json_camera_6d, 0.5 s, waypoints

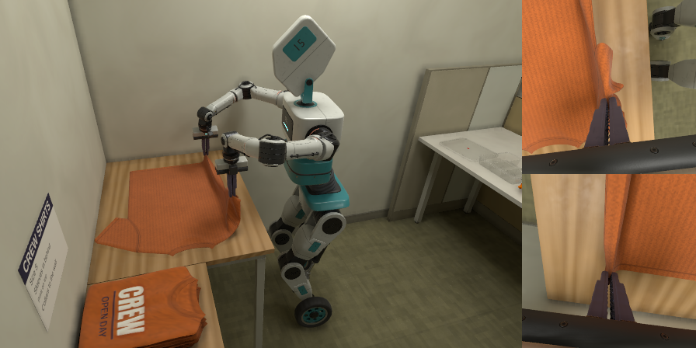R -306 -119 1944, -9 70 71, -96 14 -26, 5. L -125 84 1514, -2 85 52, 96 -13 26, 3. Base. Camera 1771, 2 -85 -52
{"right": {"position": [-0.306, -0.119, 1.944], "rotation": [0.278, 0.701, -0.656, -0.956, 0.135, -0.260], "gripper": 0.005}, "left": {"position": [-0.125, 0.084, 1.514], "rotation": [-0.291, -0.506, 0.812, 0.956, -0.135, 0.259], "gripper": 0.003}, "base": [0.000, 0.000, 0.000]}

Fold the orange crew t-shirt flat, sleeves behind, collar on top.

{"right": {"position": [-0.330, -0.121, 1.935], "rotation": [0.278, 0.673, -0.685, -0.956, 0.128, -0.263], "gripper": 0.007}, "left": {"position": [-0.178, 0.081, 1.492], "rotation": [-0.292, -0.505, 0.813, 0.956, -0.133, 0.261], "gripper": 0.000}, "base": [0.000, 0.000, 0.000]}
